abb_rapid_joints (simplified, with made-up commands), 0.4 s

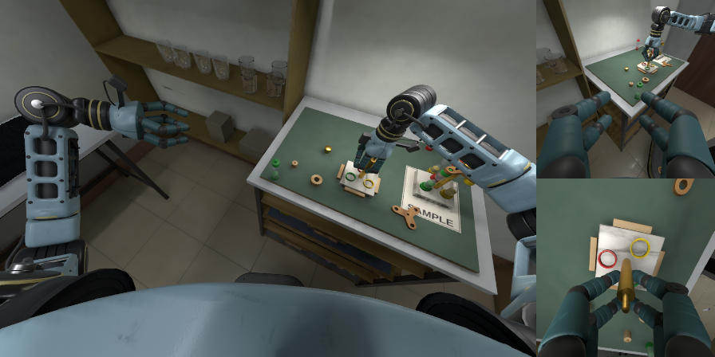R joints 60 56 -59 100 -105 96 51, 488 -276 93, 2 2 -100, -98 21 -2, 10, tips 18 -12 131, 19 14 131, -19 5 128, -19 -5 128. L joints 12 42 17 112 -77 88 -133, 458 239 249, 31 -86 -41, -93 -36 5, 39, tips 19 28 131, 19 -27 131, -19 -27 131, -19 27 131. Torso joints 726. Base. Camera 123 4 553, 54 3 -84, 6 -100 0
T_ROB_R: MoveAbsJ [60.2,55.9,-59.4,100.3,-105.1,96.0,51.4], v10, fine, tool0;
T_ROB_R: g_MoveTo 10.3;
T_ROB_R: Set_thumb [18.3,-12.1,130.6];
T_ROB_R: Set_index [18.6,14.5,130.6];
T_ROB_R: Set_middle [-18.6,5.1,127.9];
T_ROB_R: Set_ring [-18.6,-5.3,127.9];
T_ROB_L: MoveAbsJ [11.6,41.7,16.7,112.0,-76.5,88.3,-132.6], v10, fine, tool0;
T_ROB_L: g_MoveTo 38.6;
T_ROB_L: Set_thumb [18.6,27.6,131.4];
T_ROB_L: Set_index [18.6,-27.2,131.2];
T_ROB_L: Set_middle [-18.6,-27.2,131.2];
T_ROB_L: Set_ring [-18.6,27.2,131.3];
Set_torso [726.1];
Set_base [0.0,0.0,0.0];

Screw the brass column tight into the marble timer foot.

T_ROB_R: MoveAbsJ [58.1,53.9,-55.4,96.5,-107.4,97.6,106.3], v40, fine, tool0;
T_ROB_R: g_MoveTo 0.0;
T_ROB_R: Set_thumb [18.2,6.2,121.4];
T_ROB_R: Set_index [18.6,-12.9,116.2];
T_ROB_R: Set_middle [-18.6,-12.9,116.9];
T_ROB_R: Set_ring [-18.6,12.7,116.9];
T_ROB_L: MoveAbsJ [11.5,41.6,16.8,112.0,-76.5,88.4,-132.7], v10, fine, tool0;
T_ROB_L: g_MoveTo 38.2;
T_ROB_L: Set_thumb [18.6,27.8,131.2];
T_ROB_L: Set_index [18.6,-26.7,131.2];
T_ROB_L: Set_middle [-18.6,-26.7,131.2];
T_ROB_L: Set_ring [-18.6,26.7,131.2];
Set_base [-0.1,0.0,0.0];
